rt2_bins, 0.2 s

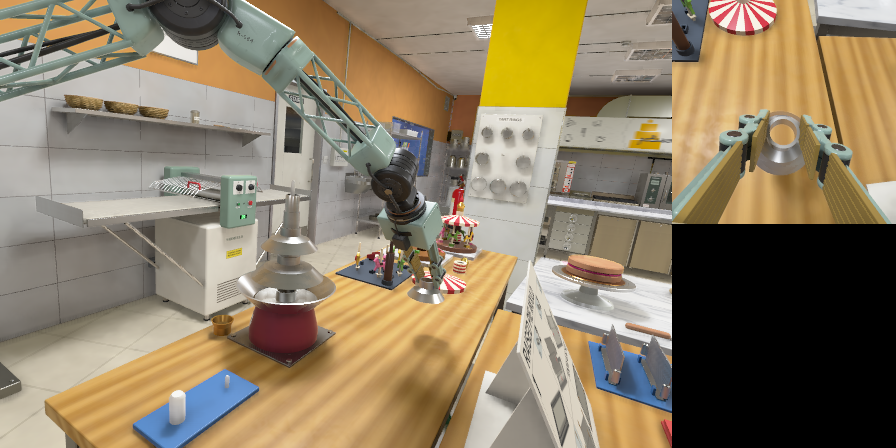R 995 656 1041, 30 55 -78, 88 -47 1, 40. Camera 954 -295 1344, -22 95 -20, 97 24 9

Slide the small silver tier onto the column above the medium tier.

0 108 119 158 128 128 129 212
